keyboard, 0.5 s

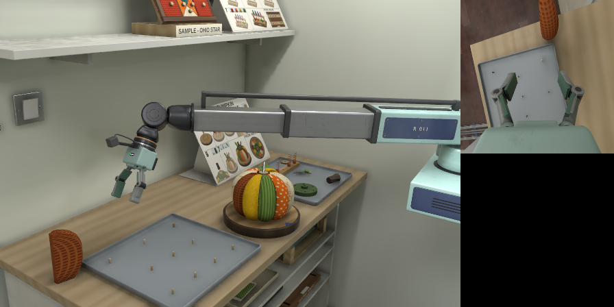R -263 486 1077, -29 83 -47, -70 15 70, 76. Base. Camera 661, 1 32 95, 100 -2 0

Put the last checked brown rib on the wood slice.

> a75 f24 s45 q7 j7
